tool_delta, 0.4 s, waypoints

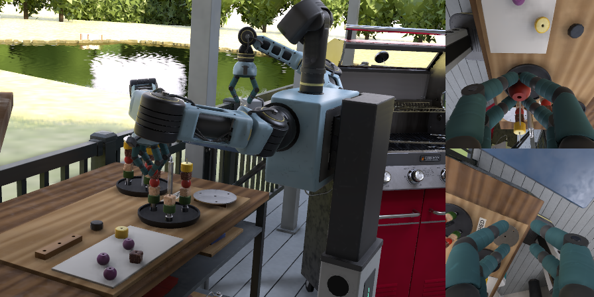R 91 300 1992, 0 100 0, 100 0 -2, 27, tips 19 -22 131, 19 22 131, -19 22 131, -19 -22 131. L -169 427 1472, 9 98 20, -91 0 42, 1, tips 19 7 130, 19 -9 130, -19 -12 131, -19 10 131. Base. Camera 639, 1 24 97, 100 -6 0

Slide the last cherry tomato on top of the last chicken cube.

R501500500500500500501t500500500i500500500m500500500r500500500 L388502504500499500499t500498499i500502499m500505498r500496498 B500500500
